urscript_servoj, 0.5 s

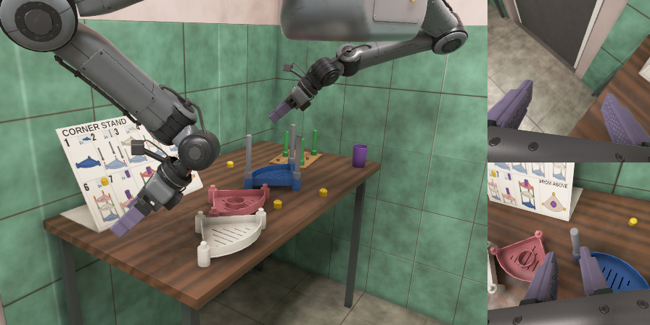R joints -36 63 -2 133 -19 -26 -129, 370 -259 984, 62 37 -69, 54 -84 3, 32. L joints 64 55 -135 124 -41 -91 8, 275 364 882, 56 45 -70, 62 -78 0, 94. Torso joints 622. Base. Camera -385 782 1245, 61 -72 -31, -76 -65 1
servoj([-0.6304, 1.1029, -0.0416, 2.3133, -0.3389, -0.4578, -2.2444]) # right
rq_move(169) # right
servoj([1.1202, 0.9527, -2.3502, 2.1697, -0.7231, -1.5858, 0.1362]) # left
rq_move(0) # left
set_torso([0.622])
set_base([0.000, 0.000, 0.0000])

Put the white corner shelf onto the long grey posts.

servoj([-0.2019, 0.9947, -0.3678, 2.2473, -0.6523, -0.4220, -2.3638]) # right
servoj([1.1221, 0.9522, -2.3519, 2.1697, -0.7242, -1.5848, 0.1383]) # left
set_base([0.000, 0.000, -0.0002])
